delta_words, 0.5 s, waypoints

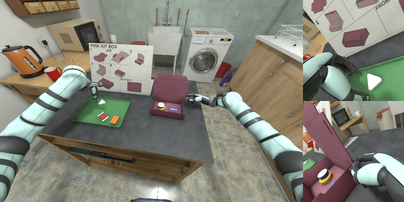R 193 425 394, -89 34 -29, -25 16 95, 0, tips 28 66 79, 24 92 102, 4 33 54. L -319 399 433, 2 100 -4, 35 -5 -93, 48, tips 13 -9 105, 18 -70 105, 4 -70 105. Base. Head 2 31. Camera 470, -1 71 70, 100 1 0

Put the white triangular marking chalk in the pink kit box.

R right 0 tipaway 0t500499500i500500500m500500500 L right 19 down 38 near 13 tipnear 10 tipright 4 open 1t500499500i500501500m500500500 B500500500
